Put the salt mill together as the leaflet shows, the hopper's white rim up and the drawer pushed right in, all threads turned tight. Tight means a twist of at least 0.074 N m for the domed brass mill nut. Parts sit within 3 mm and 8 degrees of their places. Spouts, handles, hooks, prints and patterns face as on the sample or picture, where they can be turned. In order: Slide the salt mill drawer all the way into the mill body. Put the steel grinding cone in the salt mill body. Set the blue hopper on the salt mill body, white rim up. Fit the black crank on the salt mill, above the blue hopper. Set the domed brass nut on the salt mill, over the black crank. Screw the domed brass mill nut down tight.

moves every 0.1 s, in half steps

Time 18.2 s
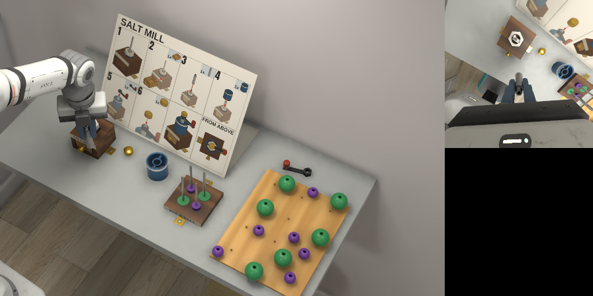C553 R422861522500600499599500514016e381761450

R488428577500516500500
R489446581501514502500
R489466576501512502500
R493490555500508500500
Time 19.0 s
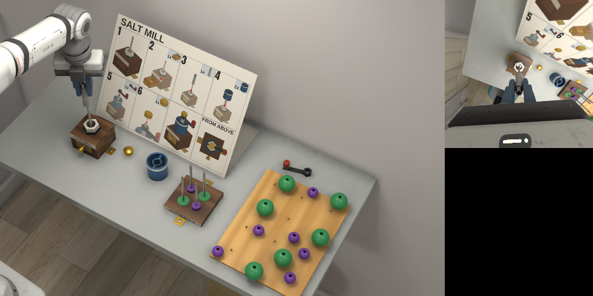C553 R419848544499600499600501500016e384765462

R500500500
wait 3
R500506500500498500500
R501514502500494500500
R501522502
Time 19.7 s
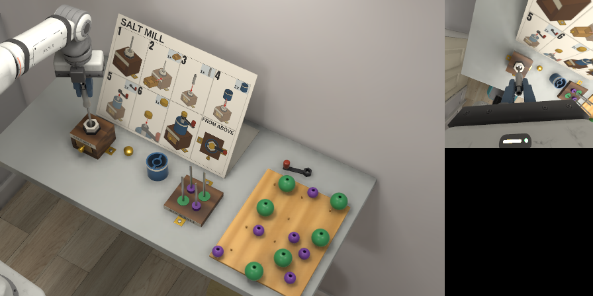C553 R419849544499600499600501501016e384765463

R500524500
R500528500
R500536500
R500550500
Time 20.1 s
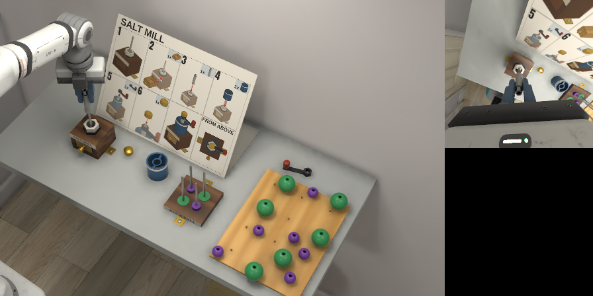C553 R419854545499600499600501503016e385766465

R500560500
R500558500
R500550500
R500538500
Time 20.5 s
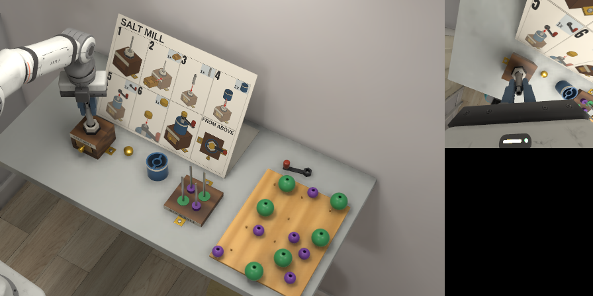C553 R419866544499600499600501503016e386768468

R500530500
R501522502
R500526500
R500528500
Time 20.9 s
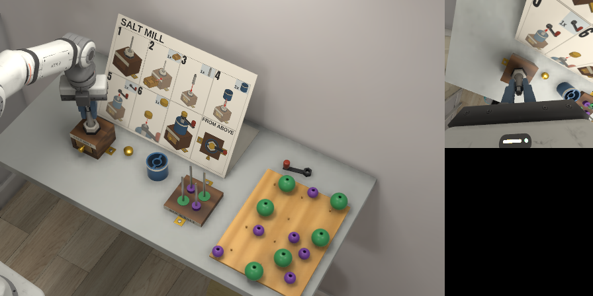C553 R419870544500600500600500503016e387768469

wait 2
R500520500
R500510500
R500502500
R500496500
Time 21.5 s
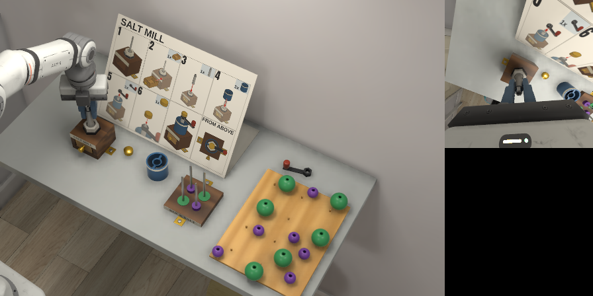C553 R419870544499600499600501503016e386768469

R500494500
R501492502
hold
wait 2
R500502500
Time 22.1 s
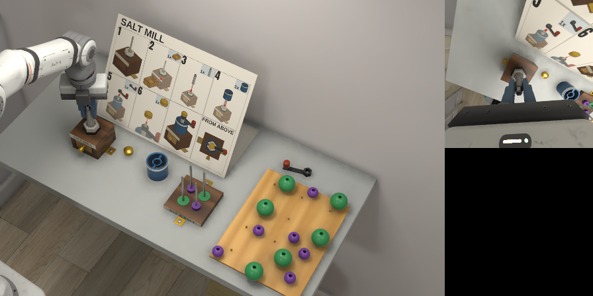C553 R419869544499600499600501503016e386768469

R500506500502498499500
R500512500
R500514500
R500514500
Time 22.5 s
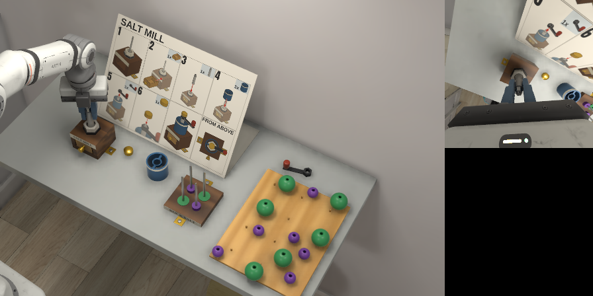C553 R419871544500600500600500504016e387768469

R500510500
R500506500
hold
hold
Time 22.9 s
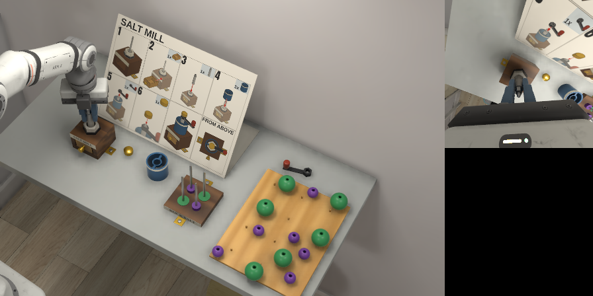C553 R419873544500600500600500504016e387769470

R500500500500500500513
hold
hold
hold
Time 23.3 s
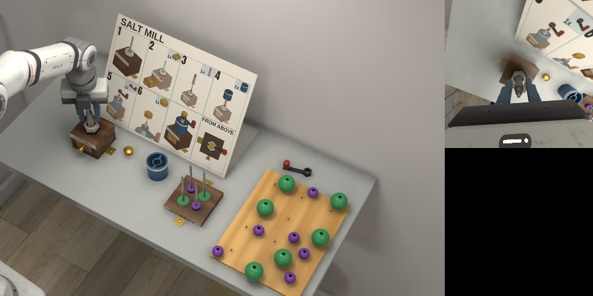C553 R419873544500600500600500504029e387769470

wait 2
R500486500500500500540
R500470500500500500540
R502442499500498500540
R509426495500492500539
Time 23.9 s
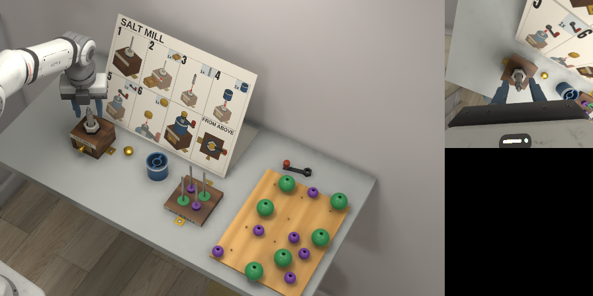C553 R419866544500600500600500504048e386768468

R540430483500482500500
R574448468497474500500
R598480459497470500500
R602506458500468500500
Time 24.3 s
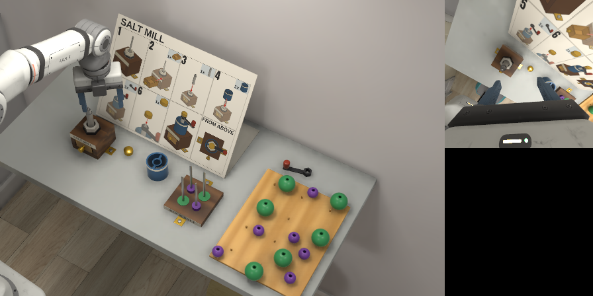C553 R432856539500600499598501521078e389766463

R598534459500468500500
R594552460500468500500
R584568460499466498500
R575574459499468498500
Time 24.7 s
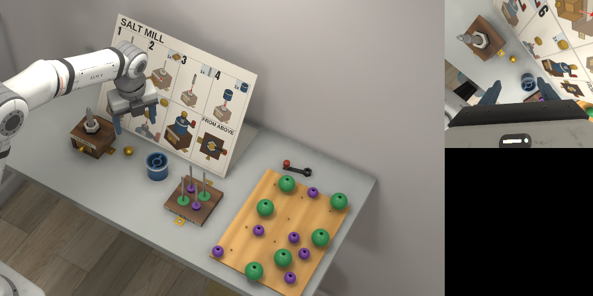C553 R450863532499600499592501540078e398770465

R560574456500470500500
R547566459500474500500
R529546469502484499500
R513528481
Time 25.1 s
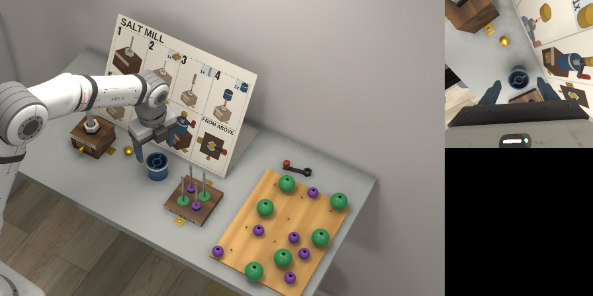C553 R462879522499600499581501558078e406773466

R504514489499498498500
R501506494
hold
hold
hold
